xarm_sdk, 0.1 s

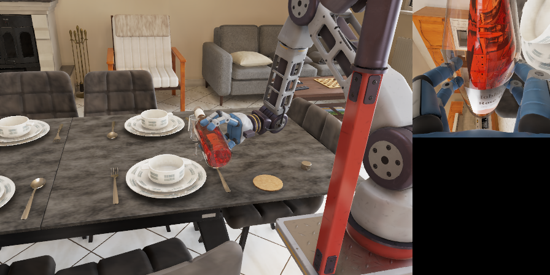R 667 325 930, -35 93 -3, 10 0 -100, 56, tips 18 -36 146, 18 37 146, -18 40 146, -18 -39 146. Base. Camera -209 543 1346, 88 -22 -42, -23 -97 3
arm.set_servo_cartesian([667.0, 325.0, 930.3, -92.0, -5.3, 20.9])
arm.set_gripper_position(381)
arm.move_thumb(18.4, -35.9, 145.6)
arm.move_index(18.4, 36.5, 146.2)
arm.move_middle(-18.4, 39.9, 146.4)
arm.move_ring(-18.4, -39.4, 146.1)
base.move(0.0, 0.0, 0.0)

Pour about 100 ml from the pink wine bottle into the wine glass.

arm.set_servo_cartesian([666.0, 324.9, 933.3, -91.8, -4.4, 20.9])
arm.set_gripper_position(280)
arm.move_thumb(18.4, -3.8, 135.5)
arm.move_index(18.4, -12.1, 126.0)
arm.move_middle(-18.4, -10.7, 127.1)
arm.move_ring(-18.4, 8.0, 129.0)
base.move(0.0, -0.2, 0.0)
